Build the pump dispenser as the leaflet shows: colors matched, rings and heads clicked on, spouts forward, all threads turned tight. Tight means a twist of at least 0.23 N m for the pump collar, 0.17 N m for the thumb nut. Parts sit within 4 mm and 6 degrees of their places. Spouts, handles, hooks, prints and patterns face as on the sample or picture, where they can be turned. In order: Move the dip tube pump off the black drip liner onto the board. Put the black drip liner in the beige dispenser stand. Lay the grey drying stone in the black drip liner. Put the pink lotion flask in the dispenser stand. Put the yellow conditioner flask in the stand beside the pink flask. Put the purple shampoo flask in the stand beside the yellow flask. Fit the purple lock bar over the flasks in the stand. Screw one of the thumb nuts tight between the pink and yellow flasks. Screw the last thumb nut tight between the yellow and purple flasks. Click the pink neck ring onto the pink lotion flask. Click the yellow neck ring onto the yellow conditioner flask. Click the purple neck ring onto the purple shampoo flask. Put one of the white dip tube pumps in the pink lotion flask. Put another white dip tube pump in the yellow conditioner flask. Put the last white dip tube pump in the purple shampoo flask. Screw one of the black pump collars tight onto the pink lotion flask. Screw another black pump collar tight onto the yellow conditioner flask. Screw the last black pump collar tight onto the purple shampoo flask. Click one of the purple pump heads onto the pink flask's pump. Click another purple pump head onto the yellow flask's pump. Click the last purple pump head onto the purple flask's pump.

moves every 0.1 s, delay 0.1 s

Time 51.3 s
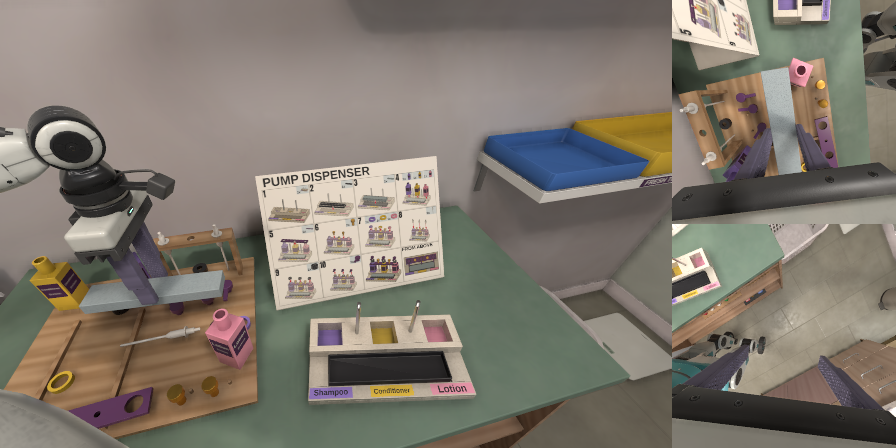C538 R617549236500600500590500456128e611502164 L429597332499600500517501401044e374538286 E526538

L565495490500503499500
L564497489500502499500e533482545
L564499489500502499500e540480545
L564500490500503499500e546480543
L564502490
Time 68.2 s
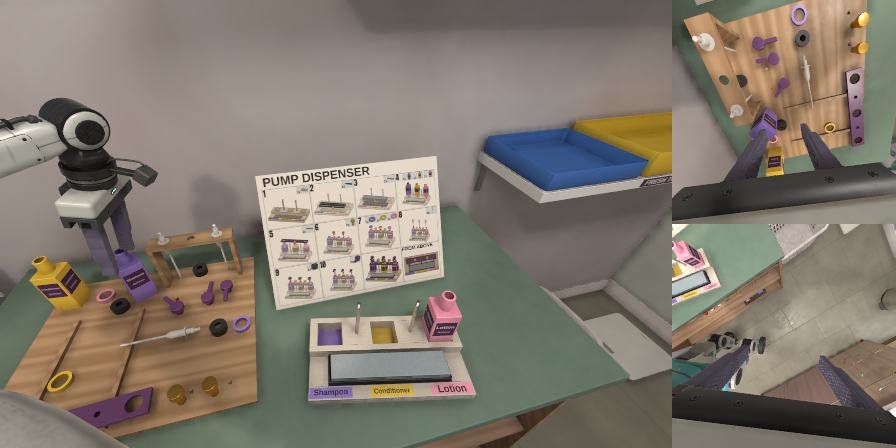C538 R617548236500600500590500456128e611502164 L384600354479598496515499401061e374539287 E526538

L440500509500499503500
L441501509500499503500
L443503509500499503500
L449504509501500503500
L461506508
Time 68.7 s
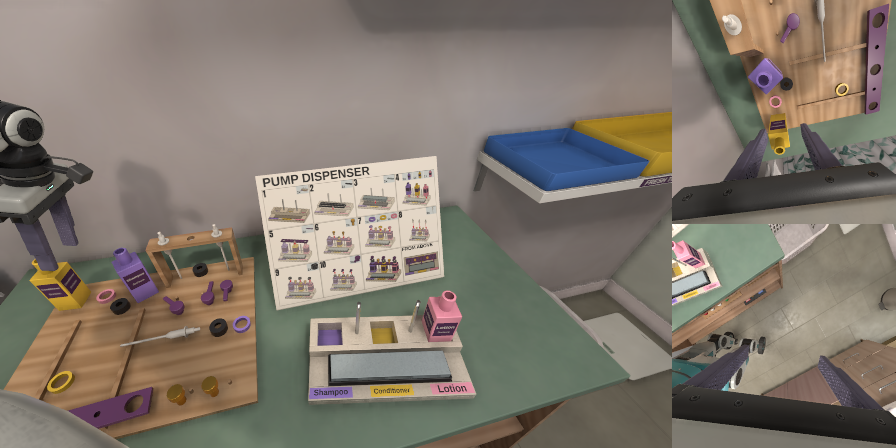C538 R617548236500600500590500456128e611502164 L354602358475597495516499401061e374538286 E526538

L476507506
L490504504
L498501502
hold
hold
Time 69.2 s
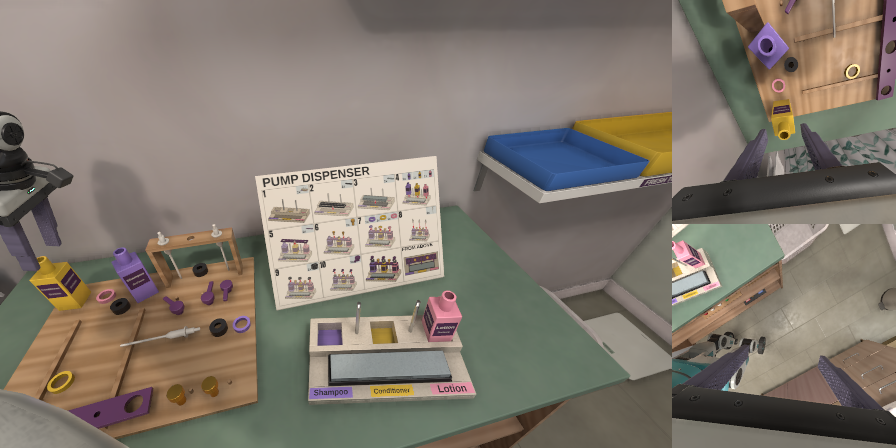C538 R617548236500600500590500456128e611502164 L349603359475597496516500401061e374538287 E526538

hold
hold
L501500501
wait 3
L498507500
L496515500
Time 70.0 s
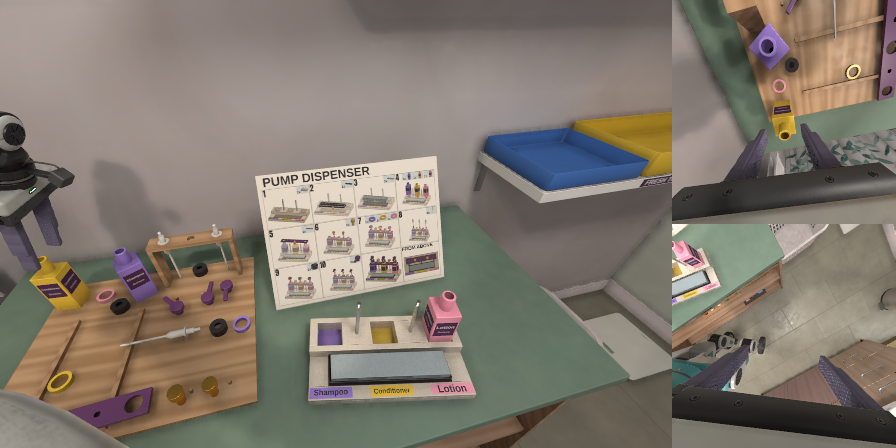C538 R617548236500600500590500456128e611502164 L350603360475597496516500401061e374538288 E526538

L494520499
L494522499
L494523499
L494523499
L495520500
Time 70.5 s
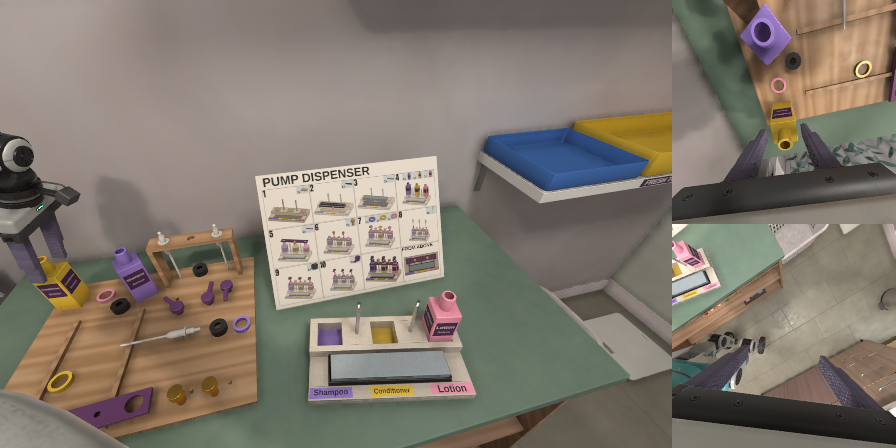C538 R617548236500600500590500456128e611502164 L346616359474597496516500401061e375539289 E526538

L496515500
L498508500
hold
hold
hold
hold
